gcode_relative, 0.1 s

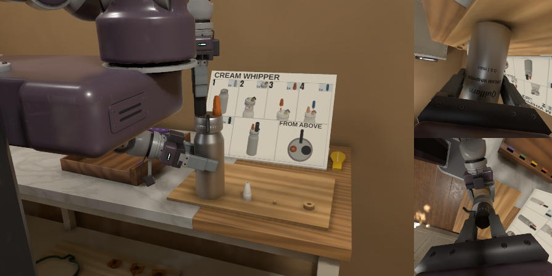R 384 -130 285, 0 0 -100, 85 53 0, 29. L 390 -147 108, 47 -82 -33, 86 50 0, 76. Base. Camera -362 -435 447, 88 34 -33, 35 -94 -2

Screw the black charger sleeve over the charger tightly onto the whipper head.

T1 G91 G1 X0.0 Y0.0 Z0.0 A0.0 B0.0 C-11.0 S0.0
T2 G91 G1 X0.0 Y0.0 Z0.0 A0.0 B0.0 C0.0 S65.6
